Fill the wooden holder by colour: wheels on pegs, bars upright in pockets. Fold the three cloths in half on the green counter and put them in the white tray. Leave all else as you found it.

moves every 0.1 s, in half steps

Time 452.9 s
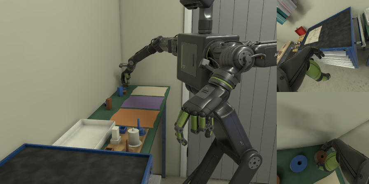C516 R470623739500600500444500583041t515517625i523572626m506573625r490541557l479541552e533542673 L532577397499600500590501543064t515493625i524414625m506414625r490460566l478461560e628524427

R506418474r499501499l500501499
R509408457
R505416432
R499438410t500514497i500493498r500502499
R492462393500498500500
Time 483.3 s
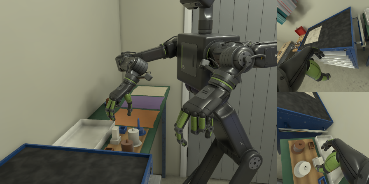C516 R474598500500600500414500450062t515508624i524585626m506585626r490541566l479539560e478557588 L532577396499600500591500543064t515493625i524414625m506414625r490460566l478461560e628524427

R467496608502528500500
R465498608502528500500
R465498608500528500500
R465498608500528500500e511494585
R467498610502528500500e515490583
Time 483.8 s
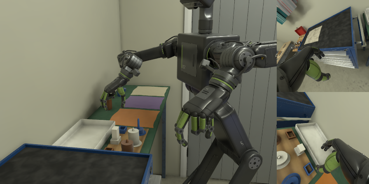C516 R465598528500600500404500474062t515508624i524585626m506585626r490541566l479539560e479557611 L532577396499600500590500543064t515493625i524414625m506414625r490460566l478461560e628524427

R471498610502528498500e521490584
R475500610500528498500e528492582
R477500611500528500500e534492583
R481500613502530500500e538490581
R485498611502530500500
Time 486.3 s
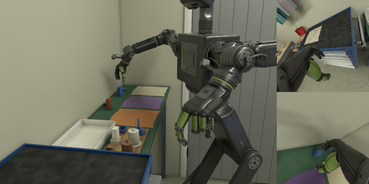C516 R464600677501600500448500586062t515508624i524585626m506585626r490541566l479539560e549531675 L533577396499600500590501543064t515493625i524414625m506414625r490460566l478461560e628524427

R507502611
R507504609
R507508611e506504500
R504514607500500500500
R496530600
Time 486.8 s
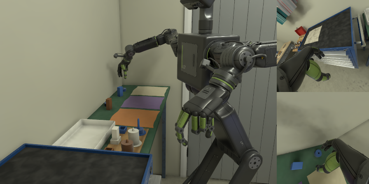C516 R466602707500600500451500587062t515508624i524585626m506585626r490541566l479539560e551531675 L533577396499600500590501543064t515493625i524414625m506414625r490460566l478461560e628524427

R493546588
R489560557
R492560529
R495538508
hold
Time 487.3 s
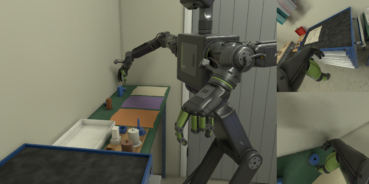C516 R464615721500600500451500587062t515508624i524585626m506585626r490541566l479539560e542535675 L532577397499600500590501543064t515493625i524414625m506414625r490460566l478461560e628524427

hold
hold
hold
hold
R496500496
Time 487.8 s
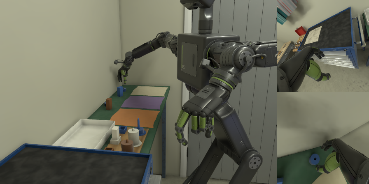C516 R465615721500600500451500587062t515508624i524585626m506585626r490541566l479539560e542535675 L533577396499600500590501543064t515493625i524414625m506414625r490460566l478461560e628524427

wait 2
R500498498
hold
R500502498
R500514500
R500526500
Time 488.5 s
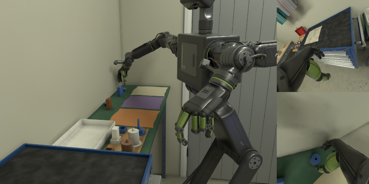C516 R464616720500600500451500587062t515508624i524585626m506585626r490541566l479539560e541535674 L533577396499600500590501543064t515493625i524414625m506414625r490460566l478461560e628524427

R500520500
hold
hold
R500498498
R500500498
R500512498
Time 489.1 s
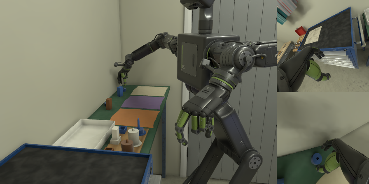C516 R464620720500600500451500587062t515508624i524585626m506585626r490541566l479539560e540536674 L533577396499600500590501543064t515493625i524414625m506414625r490460566l478461560e628524427

R502524500
R502532500
R502532498
R500530498
R500528498
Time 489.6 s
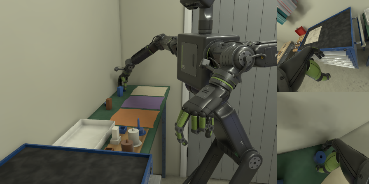C516 R464628720500600500451500587062t515508624i524585626m506585626r490541566l479539560e536538674 L533577396499600500590501543064t515493625i524414625m506414625r490460566l478461560e628524427

R500518498
hold
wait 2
Rt500505500i500495500m501495500
hold
Rt500505500m500495500
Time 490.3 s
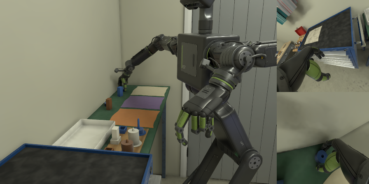C516 R464630720500600500451500587055t515511624i524582626m507582626r490541566l479539560e535539673 L533577396499600500590501543064t515493625i524414625m506414625r490460566l478461560e628524427

Rt500504500i500495500m500495500
Rt500504500i500495500m500494500
Rt500504500i500495500m500494500
Rt500504500i500494500m500494500
Rt500504500i500494500m500494500
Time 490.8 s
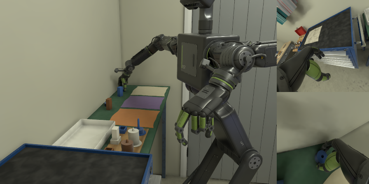C516 R464630720500600500451500587044t515516624i524575626m506575626r490541566l479539560e535539673 L533577396499600500590501543064t515493625i524414625m506414625r490460566l478461560e628524427

Rt500499500i500494500m500500499
Rt500505499i499498499m500498499l500500499
Rt501511498i499497499m500496498r500500498l500500498
Rt501516498i499496499m500493499r500500497l500500497
Rt501514498i499494499l501500497
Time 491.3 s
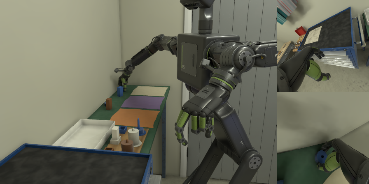C516 R464630720500600500451500587042t515517624i524573625m506573625r490541565l479539559e535539673 L533577396499600500590501543064t515493625i524414625m506414625r490460566l478461560e628524427

Rt501514498i499493499m500492498r500500497
Rr500500497l501501497
hold
Rr500500497l500500498
R500490498l500500498
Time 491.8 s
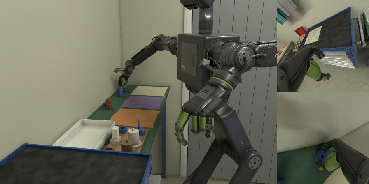C516 R464630720500600500451500587041t515517624i524573625m507573625r491541560l479540554e535539673 L532577396499600500590501543064t515493625i524414625m506414625r490460566l478461560e628524427

R500474498r499501497l500500498
R502452498
R504434494
R507416487r500501499l500501499
R510404475e556474506
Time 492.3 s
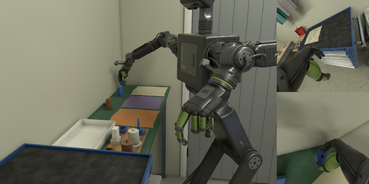C516 R466614718500600501451500587041t515517624i524573625m507573625r490542557l479540552e542534675 L532577396499600500590501543064t515493625i524414625m506414625r490460566l478461560e628524427

R510408453
R508430424t500513498r500501499l500501499
R502454404500496500500
R494474393500490500500
R491488389498484498500
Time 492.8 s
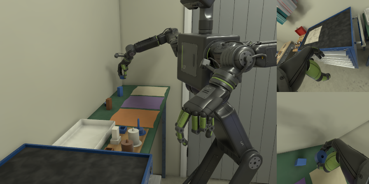C516 R466600696500600501447499585041t515517624i524573625m507573625r490543556l478542551e553529675 L533577396499600500590501543064t515493625i524414625m506414625r490460566l478461560e628524427

R489494389498480498500
R487496391498478500500
R487500389498476500500e486512501
R487500389500476500500
R485498390500476500500
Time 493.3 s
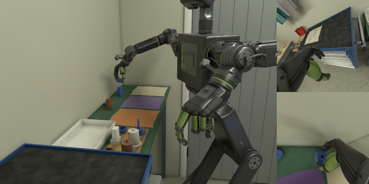C516 R463599666500600501430499572041t515517624i524573625m507573625r490543556l478542551e550530675 L533577396499600500590501543064t515493625i524414625m506414625r490460566l478461560e628524427

R487498389498476500500
R487498391498476500500
R489500391498476500500
R489500391500476498500
R489498389500476500500
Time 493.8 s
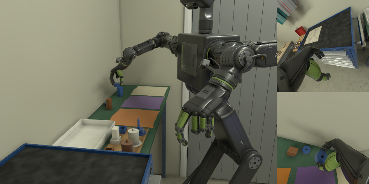C516 R460599637500600501416500555041t515517624i524573625m507573625r490543556l478542551e539535674 L533577396499600500590501543064t515493625i524414625m506414625r490460566l478461560e628524427

R489498391498476500500
R490498393498476500500
R491496391500476500500
R493496391500476500500
R495496391498476500500e423526460
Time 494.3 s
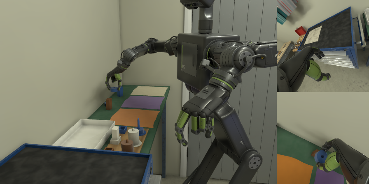C516 R458599607500600500406500535041t515517624i524573625m507573625r490543556l478542551e520544667 L532577396499600500590500543064t515493625i524414625m506414625r490460566l478461560e628524427

R499496392498476500500
R505496392500476500500
R513498391500476500500
R520498393498476500500
R528498396498476500500
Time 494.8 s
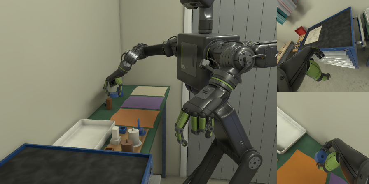C516 R461598578500600500401500513041t515517624i524573625m507573625r490543556l478542551e500552652 L532577396499600500590500543064t515493625i524414625m506414625r490460566l478461560e628524427

R536498401500476500500e442520427
R546496401500476500500e444516423
R554496406498476500500e452520420
R561500409498476500500e456520416
R565502413498476500500e461518411
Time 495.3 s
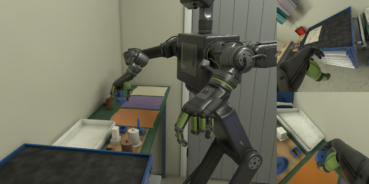C516 R475598551500600500400500491041t515517624i524573625m507573625r490543556l478542551e486557631 L532577396499600500590500543064t515493625i524414625m506414625r490460566l478461560e628524427

R567506413500476500500e465520405
R565512415500476500500e474524402
R560516423498482500500e479512406
R551520434498490500500e481494414
R540520449e484482426
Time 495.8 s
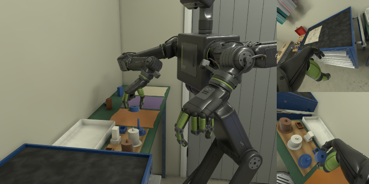C516 R490603530500600500403500475041t515517624i524573625m507573625r490543556l478542551e479560606 L532577396499600500590500543064t515493625i524414625m506414625r490460566l478461560e628524427

R529520464e490486443
R518514481
R506506494
hold
hold
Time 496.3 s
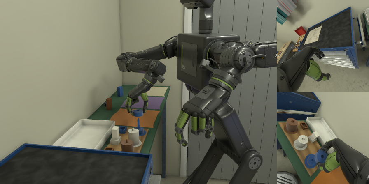C516 R493606526500600500403500476041t515517624i524573625m507573625r490543556l478542551e478559598 L532577396499600500590500543064t515493625i524414625m506414625r490460566l478461560e628524427

hold
hold
hold
R504498506
hold
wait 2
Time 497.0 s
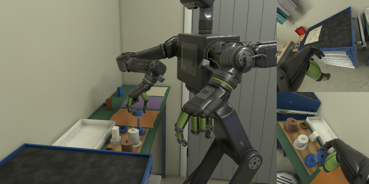C516 R493606527500600500403500476041t515517624i524573625m507573625r490543556l478542551e478559599 L532577396499600500590500543064t515493625i524414625m506414625r490460566l478461560e628524427

hold
R502502502
R502506502
R502510502
R502510502
R502510502
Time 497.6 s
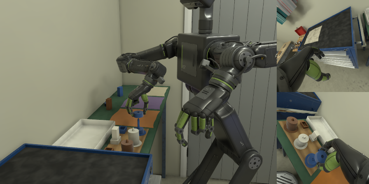C516 R493608527500600500403500476041t515517624i524573625m507573625r490543556l478542551e478560599 L532577396499600500590500543064t515493625i524414625m506414625r490460566l478461560e628524427

R502510502
R502510502
R502508502
R502508502
R502510502
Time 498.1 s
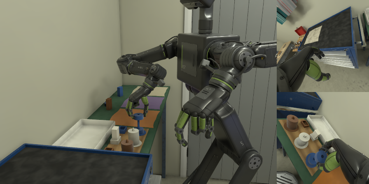C516 R493611527500600500403500476041t515517624i524573625m507573625r490543556l478542551e479562599 L532577396499600500590500543064t515493625i524414625m506414625r490460566l478461560e628524427

R502510502
R502510502
R502510502
R502510502
R502510502
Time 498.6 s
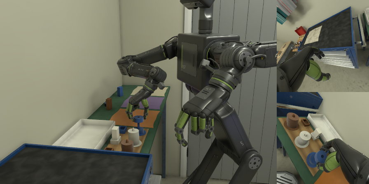C516 R493614526500600500403500476041t515517624i524573625m507573625r490543556l478542551e479564599 L532577396499600500590500543064t515493625i524414625m506414625r490460566l478461560e628524427

R502510502
R502510502
R502510504
R502510504
R502510502
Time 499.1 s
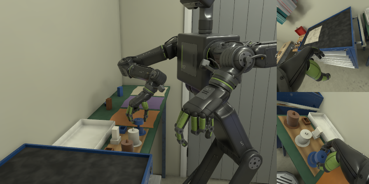C516 R493617527500600500403500476041t515517624i524573626m507573625r490543556l478542551e480566600 L532577396499600500590500543064t515493625i524414625m506414625r490460566l478461560e628524427

R502510502i500494499m499492497
R502510502
R502510502e500498496
R502510502
R502510502
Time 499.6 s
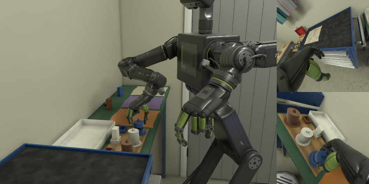C516 R493620526500600500403500476041t515517624i524573626m506573625r490543556l478542551e480566600 L532577396499600500590500543064t515493625i524414625m506414625r490460566l478461560e628524427

R502510502
R502510502
hold
hold
hold
Rt500507499i500497499m500496499
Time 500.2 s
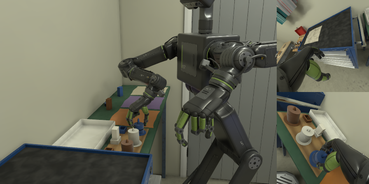C516 R493623526500600500403500476041t515517624i524573626m506573625r490543556l478542551e481567600 L532577396499600500590500543064t515493625i524414625m506414625r490460566l478461560e628524427

Rt500501500i500499500m500499500
Rt500498500i500502500m500502500
Rt500496500i500504500m500504500
Rt500491500i500511500m500510500r500499502l500499501
Ri500511500m500510500r500499504l500499504
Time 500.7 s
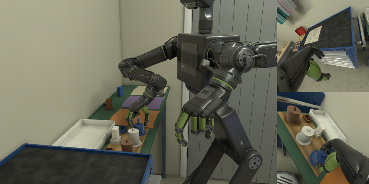C516 R494623526500600500403500476047t515514624i524576625m506576625r490543556l478542551e481567600 L532577396499600500590500543064t515493625i524414625m506414625r490460566l478461560e628524427

Rt500496500i499507500l500499503
Rr500499506l501499505
hold
Rr500499505l500500503
Rr500500502l500500502
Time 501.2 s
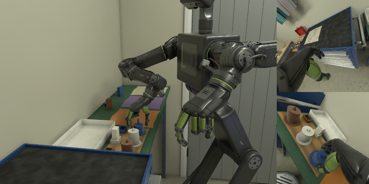C516 R494623526500600500403500476061t515509624i523585626m506585625r490541564l479540557e481567600 L532577396499600500590500543064t515493625i524414625m506414625r490460566l478461560e628524427

Rr500500502l500500502
hold
R500492502
R500478502
R500460504l501499501
R500440504
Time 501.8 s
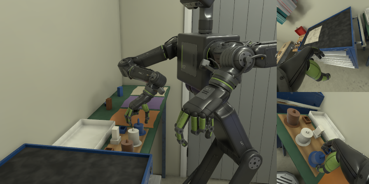C516 R493618527500600500403500476061t515509624i523585626m506585625r490541566l479540559e480566600 L532577396499600500590500543064t515493625i524414625m506414625r490460566l478461560e628524427

R495428512e488460501
R486422525500504500500e487450517
R472434544500508500500e487434541
R457458567498512500500e498442574
R445478582496516500500e514464599
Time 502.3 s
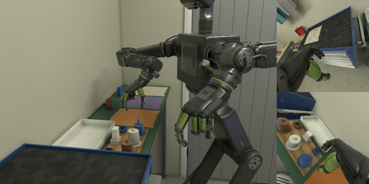C516 R487602535500600499402500481061t515509624i523585626m506585625r490540566l479539560e477552609 L532577396499600500590500543064t515493625i524414625m506414625r490460566l478461560e628524427

R441488586496518500500e526480606
R439494585496518500500e534484601
R441496584496518502500e541486595
R443496584496518502500e547492590
R445496586496518502500e555498587
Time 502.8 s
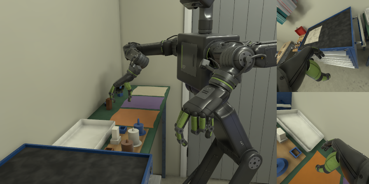C516 R471600557499600495400499497061t515509624i523585626m506585625r490540566l479539560e487548637 L532577396499600500590500543064t515493625i524414625m506414625r490460566l478461560e628524427

R449500590496518500500e558494579
R452498595496518500500
R458500595496518500500
R464500597498518502500
R472502598498518502500
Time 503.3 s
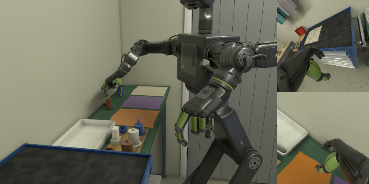C516 R458600582498600492401500514061t515509624i523585626m506585625r490540566l479539560e504546657 L532577396499600500590500543064t515493625i524414625m506414625r490460566l478461560e628524427

R478502601496518500500
R480508603496518500500
R480518599496518500500
R479524591498514502500
R478530576
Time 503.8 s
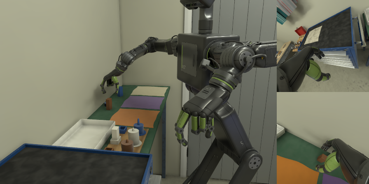C516 R452604608497599489404500529061t515509624i523585626m506585625r490540566l479539560e521543668 L533577396499600500590501543064t515493625i524414625m506414625r490460566l478461560e628524427

R481530559500502500500
R485526539
R490518523
R495508512
R500500504
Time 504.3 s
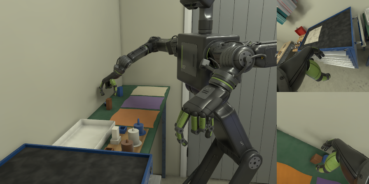C516 R448610618497599489405500530061t515509624i523585626m506585625r490540566l479539560e525542670 L532577396499600500590500543064t515493625i524414625m506414625r490460566l478461560e628524427

hold
hold
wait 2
R500498498
hold
R500498498
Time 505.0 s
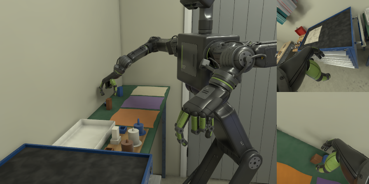C516 R449609617497599489405500530061t515509624i523585626m506585625r490540566l479539560e525542670 L532577396499600500590500543064t515493625i524414625m506414625r490460566l478461560e628524427

hold
R500500500
Rt500505500i500496500m500495500
R500512500i500490500
R500526500t500505500i500494500
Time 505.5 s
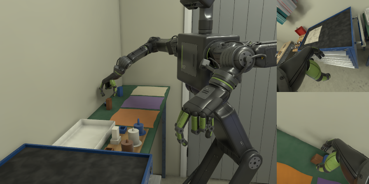C516 R448611617497599489405500530052t515512624i523579626m506581625r490540566l479539560e524542670 L532577396499600500590501543064t515493625i524414625m506414625r490460566l478461560e628524427

R502534500t500504500i500495500m500495500
R502534500498502500500t500504500i500497500m500495500
R500534500t500504500
R500532500t500502500m501500500
R502520502t500506499i500496499m500497499r500500499l500500498
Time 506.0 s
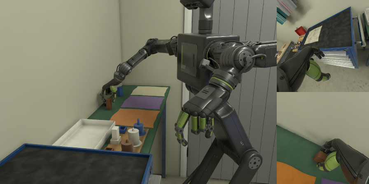C516 R448620617497599488405500531043t515517624i523575626m506576625r490540566l479539560e522545668 L532577396499600500590501543064t515493625i524414625m506414625r490460566l478461560e628524427

R502508502t500501500i500499500m500499500r499500500l500501500
Ri500501500l500501500
R500498500r500500501l500500501
Rt500504500i500495500m500496500
Ri500495500
Rt500505500i500495500m500496500
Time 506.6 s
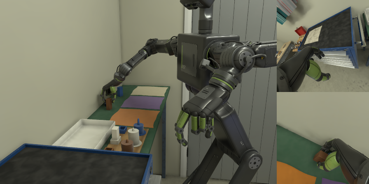C516 R448621617497599488405500531035t515521624i523571625m506572625r490540566l479539560e522545668 L532577396499600500590500543064t515493625i524414625m506414625r490460566l478461560e628524427

Rt500504500i500495500m500496500
Rt500504500i500495500m500496500
Rt500504500i500495500m500496500
Rt500504500i500495500m500496500
Rt500504500i500495500m500496500
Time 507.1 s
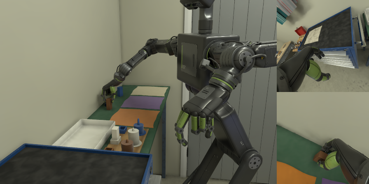C516 R448621617497599488405500531024t515527624i523565626m506566625r490540566l479539560e522545668 L532577396499600500590500543064t515493625i524414625m506414625r490460566l478461560e628524427

Rt500499500i500499500m500496500
Rt500501500i500498499m501500500
Rt501507498i500496498m500498499r500500499l500500499
Rt501515496i499493498m500496498r500500497l500500497
Rt502519494i499491497m499493497l501500497
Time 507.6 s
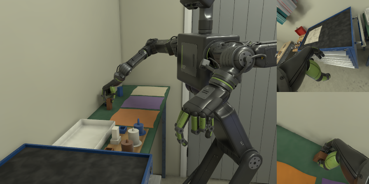C516 R448621617497599488405500531021t515528624i524563625m506565625r490540565l479539559e522545668 L532577396499600500590500543064t515493625i524414625m506414625r490460566l478461560e628524427

Rt502517495r500500497
Rr500500497l501501497
hold
Rr500500497
Rr500500497l500500498
